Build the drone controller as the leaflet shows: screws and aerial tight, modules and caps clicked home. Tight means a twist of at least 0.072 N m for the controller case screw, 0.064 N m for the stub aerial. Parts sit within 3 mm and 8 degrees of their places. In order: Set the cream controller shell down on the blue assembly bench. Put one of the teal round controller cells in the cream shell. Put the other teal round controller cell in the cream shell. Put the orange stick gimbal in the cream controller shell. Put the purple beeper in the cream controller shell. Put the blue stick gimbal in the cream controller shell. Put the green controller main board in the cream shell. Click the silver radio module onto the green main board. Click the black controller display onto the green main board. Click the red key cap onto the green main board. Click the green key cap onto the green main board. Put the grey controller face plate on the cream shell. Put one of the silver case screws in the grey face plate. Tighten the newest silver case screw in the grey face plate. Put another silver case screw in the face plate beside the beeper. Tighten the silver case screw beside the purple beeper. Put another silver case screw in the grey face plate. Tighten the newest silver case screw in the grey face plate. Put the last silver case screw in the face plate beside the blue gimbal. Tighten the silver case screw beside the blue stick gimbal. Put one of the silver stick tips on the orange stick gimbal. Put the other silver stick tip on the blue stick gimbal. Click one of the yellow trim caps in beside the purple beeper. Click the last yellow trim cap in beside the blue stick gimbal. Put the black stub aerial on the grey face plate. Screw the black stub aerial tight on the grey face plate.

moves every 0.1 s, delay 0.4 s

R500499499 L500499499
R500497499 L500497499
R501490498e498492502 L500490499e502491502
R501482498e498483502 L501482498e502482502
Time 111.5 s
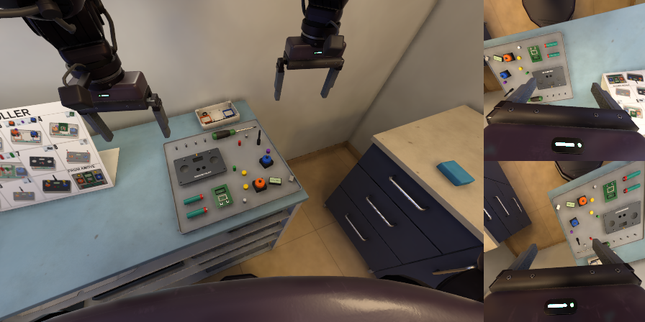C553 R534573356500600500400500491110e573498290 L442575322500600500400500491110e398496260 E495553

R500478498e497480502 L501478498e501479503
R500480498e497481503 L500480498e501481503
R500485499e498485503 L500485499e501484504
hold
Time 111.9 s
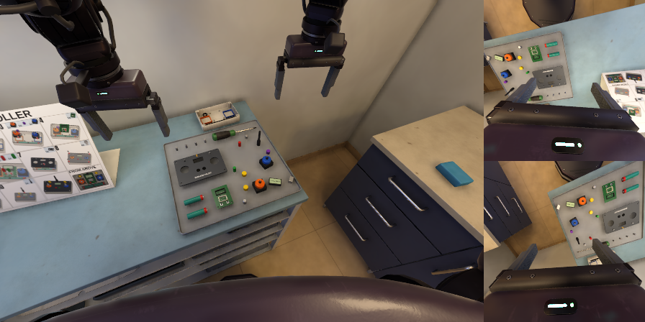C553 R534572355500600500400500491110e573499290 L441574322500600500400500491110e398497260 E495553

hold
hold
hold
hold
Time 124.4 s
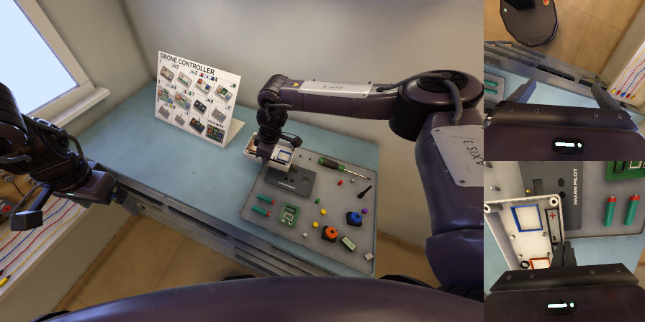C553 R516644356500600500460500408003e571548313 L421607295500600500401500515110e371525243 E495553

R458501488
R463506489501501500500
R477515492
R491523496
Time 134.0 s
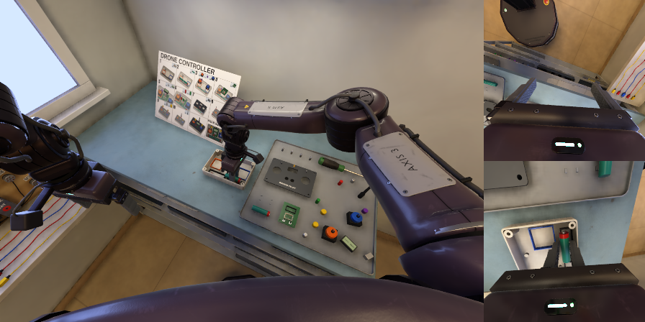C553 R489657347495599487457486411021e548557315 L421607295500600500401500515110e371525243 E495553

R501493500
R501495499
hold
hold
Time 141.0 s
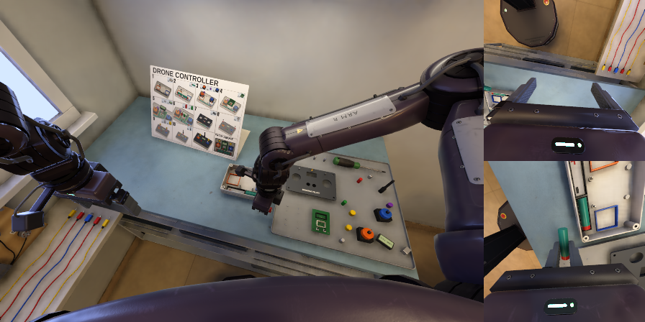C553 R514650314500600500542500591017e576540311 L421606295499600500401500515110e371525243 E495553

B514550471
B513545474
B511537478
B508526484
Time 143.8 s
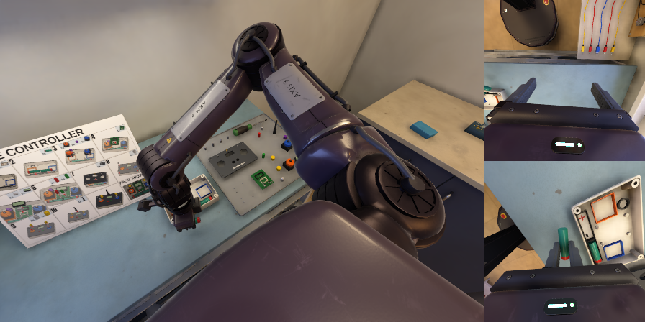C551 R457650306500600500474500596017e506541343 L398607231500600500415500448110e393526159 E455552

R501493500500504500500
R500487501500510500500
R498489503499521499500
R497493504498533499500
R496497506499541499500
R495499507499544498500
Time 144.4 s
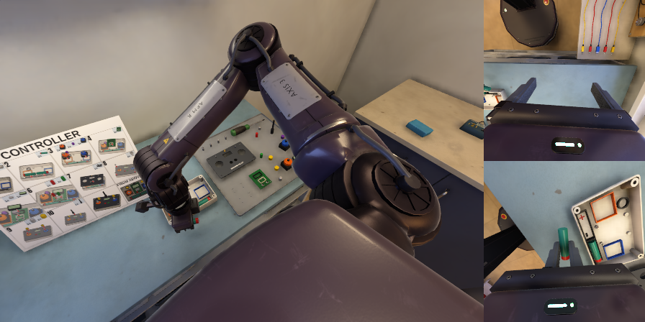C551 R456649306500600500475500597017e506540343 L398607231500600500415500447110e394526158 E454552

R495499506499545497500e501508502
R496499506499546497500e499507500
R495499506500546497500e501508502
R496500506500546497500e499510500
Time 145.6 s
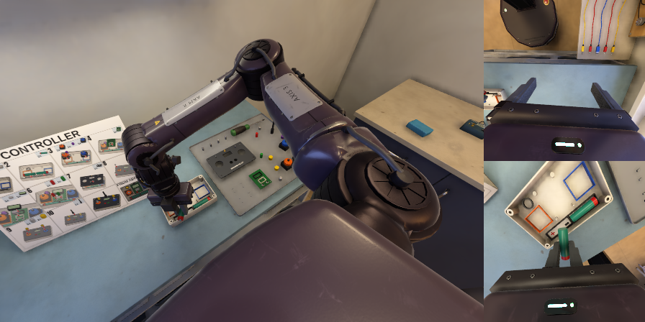C551 R449646313505600492600494494017e508547345 L398607230500600500415500447110e394526158 E454552

R498509503501521497500e495510498
R500509501500511499500e497508499
R501506500500505500500
R501501500
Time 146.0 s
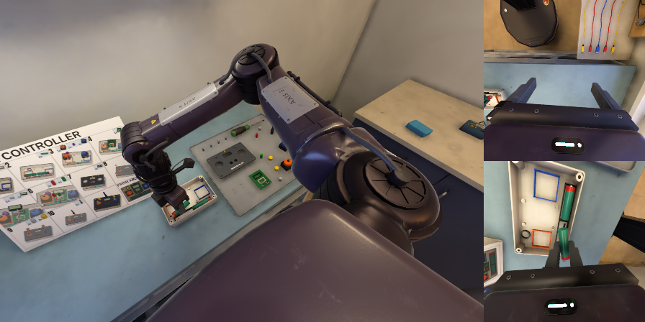C551 R446648316508599489574487434017e506549344 L398608230500600500415500447110e394526158 E454552

hold
hold
hold
hold
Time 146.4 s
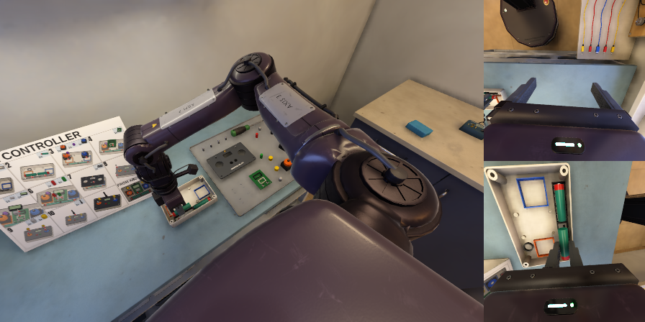C551 R446653317508599488557486419017e505553344 L398608230500600500415500447110e394526158 E454552

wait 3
R501503501
R501507502500499499500
R501509501
R501510500
R502509500
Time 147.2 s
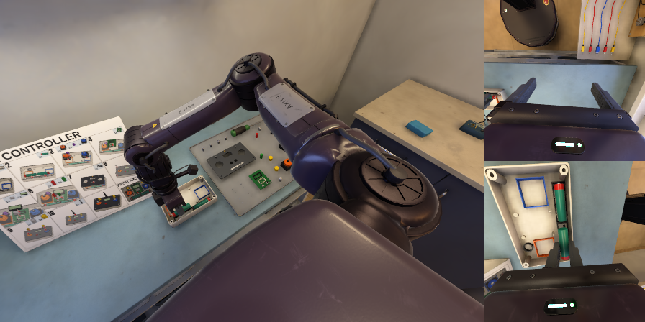C551 R446653317508599488557486419017e505553344 L398608230500600500415500447110e394526158 E454552

R502507500
R501504500
R501501500500500501500
hold
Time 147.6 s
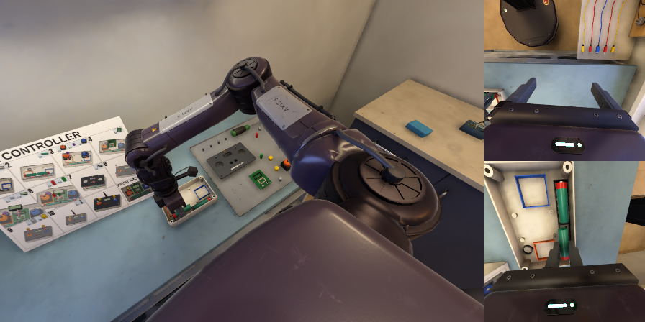C551 R445657317509599488558485420017e503555343 L398608230500600500415500447110e394526158 E454552

hold
R501499500500500500510
R501499500500500500504
hold
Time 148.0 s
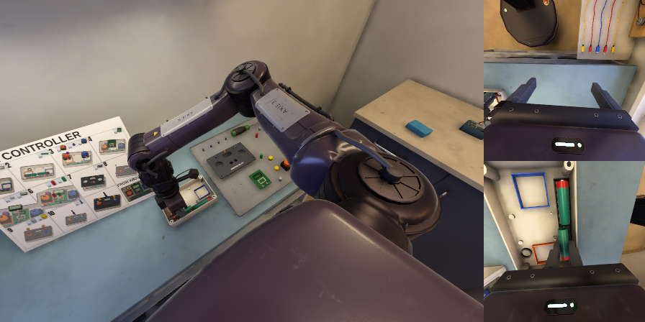C551 R446659317508599488558486420017e503556343 L398608230500600500415500447110e394526158 E454552

hold
R501498500
R501496501
R501494501
R501493501
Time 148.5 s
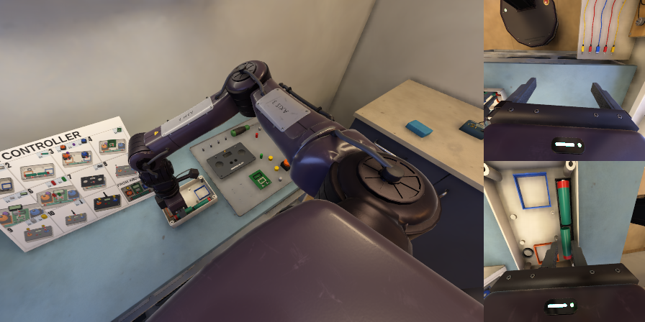C551 R446659317509599488558485420022e503556343 L398608230500600500415500447110e394526158 E454552

R501493500
R501494500
R501495501
hold
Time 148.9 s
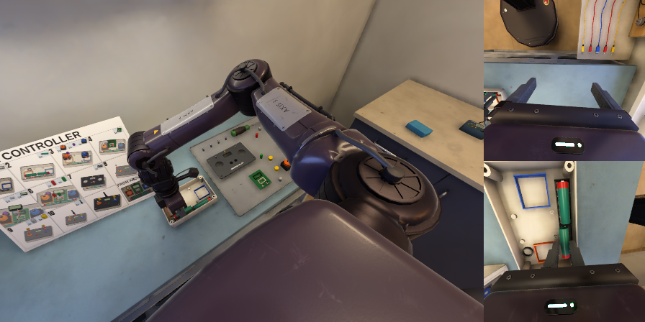C551 R445657317508599488558486420021e504556343 L398608230500600500415500447110e394526158 E454552

hold
hold
hold
hold
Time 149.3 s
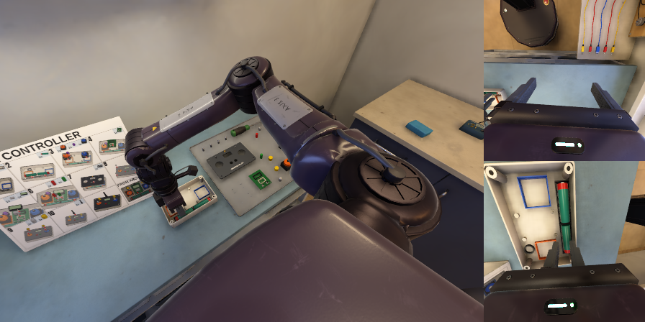C551 R445655318508599488558486420021e504554343 L398608230500600500415500447110e394526158 E454552

hold
hold
hold
hold
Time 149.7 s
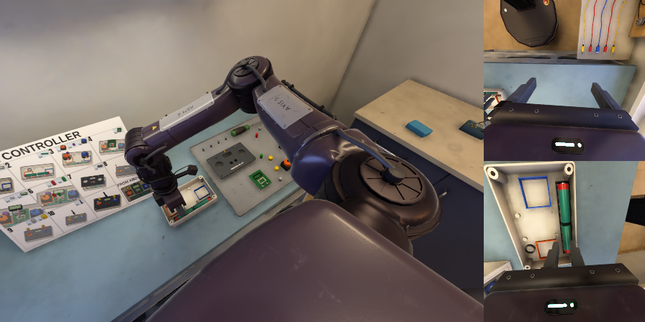C551 R445655318508599488558486420021e504554343 L398608230500600500415500447110e394526158 E454552

R502490500
R505479502501500501500
R515468508504500503500e518472506
R528464516506500505531e534466509
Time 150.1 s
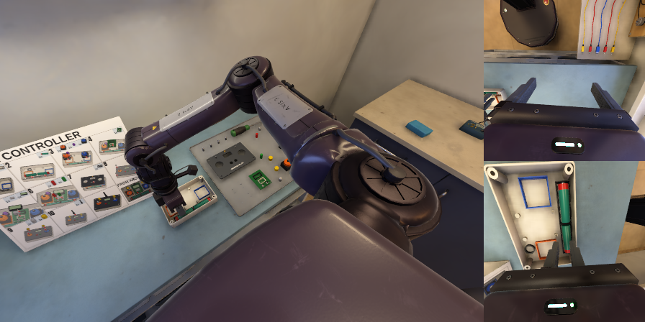C551 R445655318508599488558486420021e504554343 L398608230500600500415500447110e394526158 E454552

R541474523508501507500e552480511
R549488528510501508500e564494510
R552496531510500508500e568499504
R552499530508500506500e567503497
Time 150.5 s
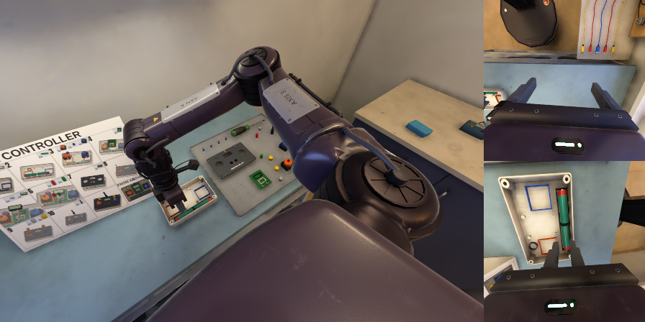C551 R448646319506599491558489419021e509547345 L398608230500600500415500447110e394526158 E454552

R552500529506500503500e566508491
R553500528505501500500e563510485
R554500528e559512479
R554500528502501498500
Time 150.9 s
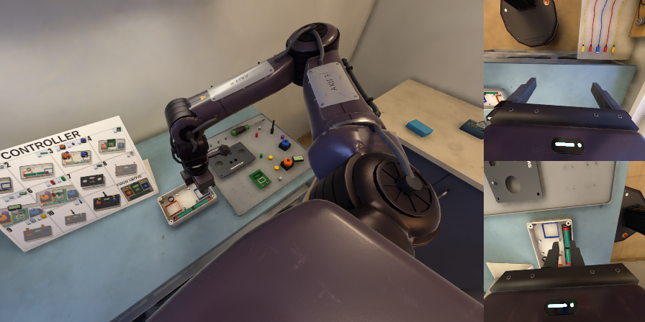C551 R467639331494600505558508419021e536542349 L398607231500600500415500447110e394526158 E454552

R554499528502501497500
R554500527500500497500
R554500526498500497500
R554500526497501497500e527509474
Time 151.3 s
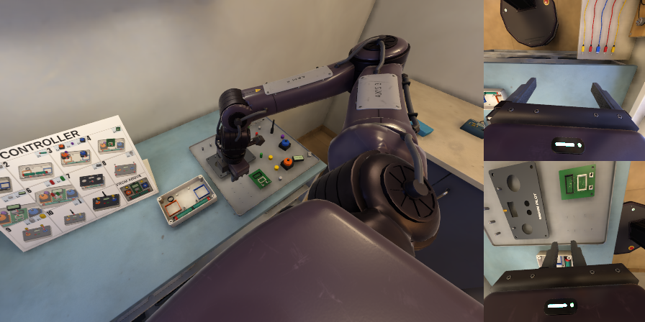C551 R491638344492599512557515419032e566546342 L398607231500600500415500447110e394526158 E454552

R553500526495501497500e519502480
R552500524494500497500e513497486
R546500521494500498500e508493492
R538502518495501499500e503491498
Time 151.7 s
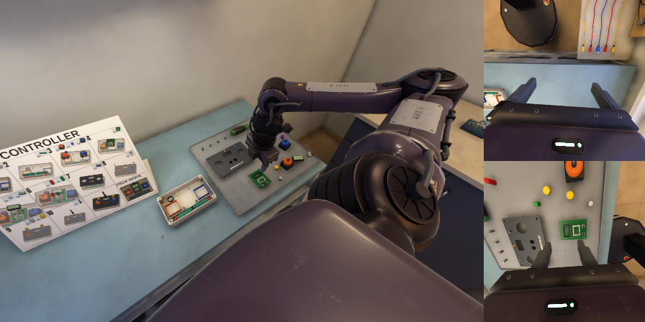C551 R514638357496599512557512419052e586554328 L397607231500600500415500447110e393526158 E454552

R523506511497500499500e499494502
R510509504
R503506500500500499500
hold
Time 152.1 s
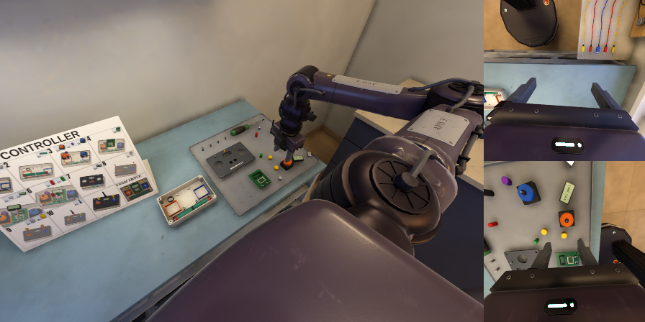C551 R537639368499600503557503418052e592554320 L397607231500600500415500447110e393526158 E454552

hold
hold
hold
hold
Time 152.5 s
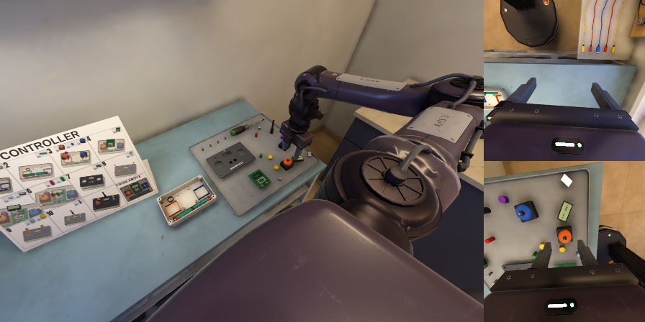C551 R543642371500600500557500418052e592552320 L397607231500600500415500447110e393526158 E454552

R498499498
hold
R499499498
hold
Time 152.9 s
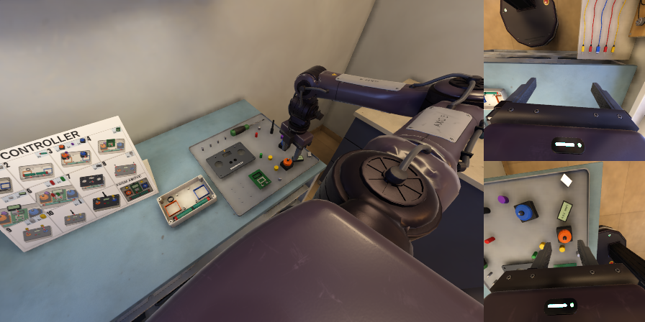C551 R543642371500600500556500417052e592552320 L397607231500600500415500447110e393526158 E454552

hold
hold
hold
hold
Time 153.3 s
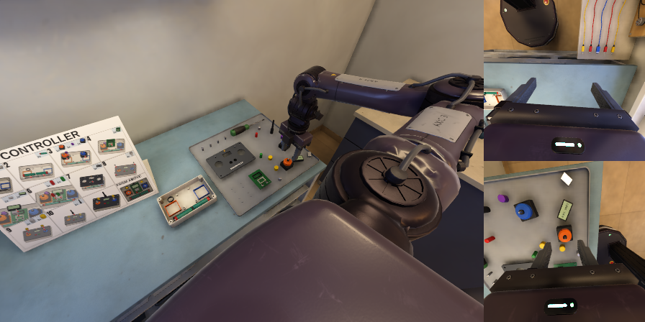C551 R543642371500600500556500417052e592552321 L397607231500600500415500447110e393526158 E454552

hold
R501509499500499500500
R502520499500498500500
R502527499500497500500
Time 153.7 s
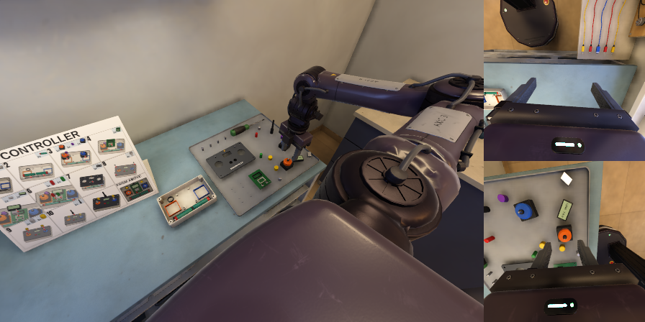C551 R543642371500600500556500417052e592552321 L397607231500600500415500447110e393526158 E454552

R501529499501497501500
R501524499
R501516499
R500508499500500500500
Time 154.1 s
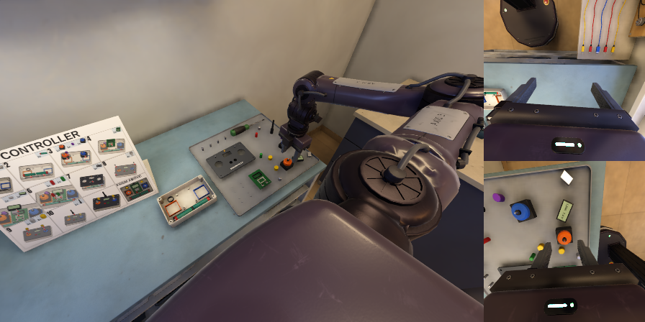C551 R543647371500600500558500418052e591552322 L397607231500600500415500447110e393526158 E454552

hold
hold
R500499498500500500460
R500499499500500500460
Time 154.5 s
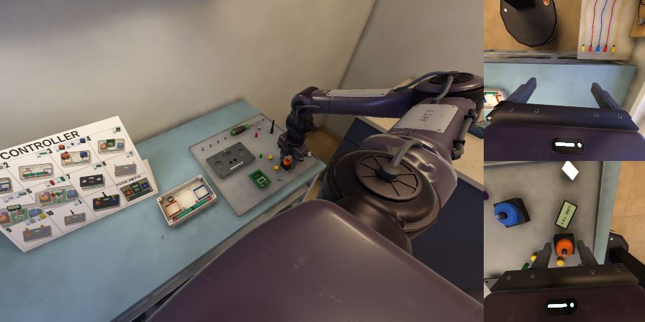C551 R544658371499600500560501420052e589552324 L397607231500600500415500447110e393526158 E454552

R500499499500500500460
R500499499501500500460
R500499499501500500490
R500499499500500500490
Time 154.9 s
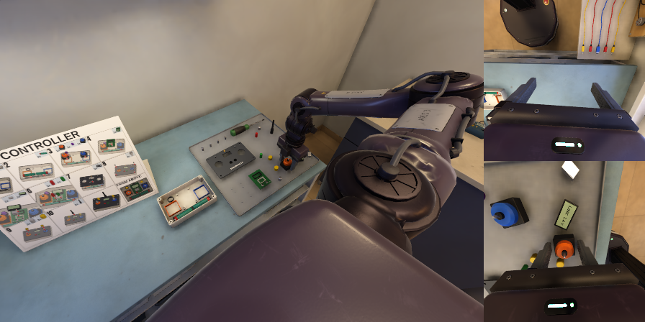C551 R544658371500600500560500420052e589552324 L397607231500600500415500447110e393526158 E454552

R500499499500500500490
hold
hold
hold
